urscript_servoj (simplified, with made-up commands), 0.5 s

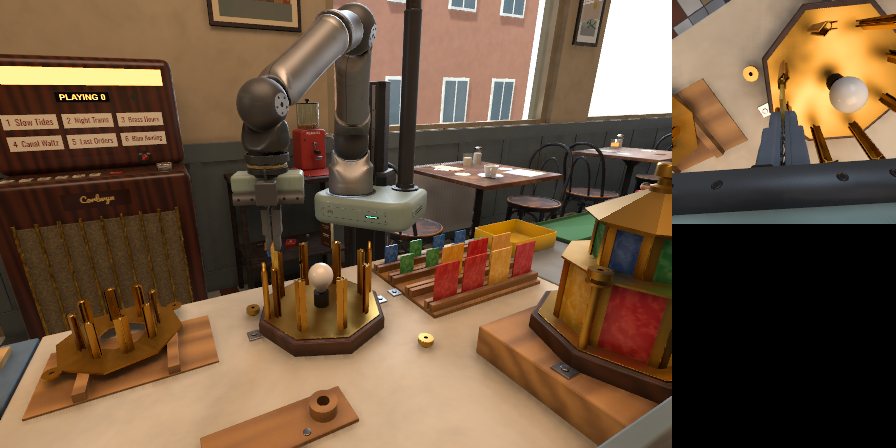R joints -30 42 -27 84 20 60 -32, 616 128 144, 0 0 -100, -51 86 0, 2. Torso joints 535. Base. Camera 1059 485 362, -84 -45 -32, -46 89 -2
servoj([-0.5277, 0.7262, -0.4761, 1.4634, 0.3561, 1.0436, -0.5629])
rq_move(251)
set_torso([0.535])
set_base([0.000, 0.000, 0.0000])

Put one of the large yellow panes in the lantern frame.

servoj([-0.5129, 0.7747, -0.4491, 1.4897, 0.3742, 0.9660, -0.5758])
rq_move(255)
set_base([0.000, 0.000, -0.0003])
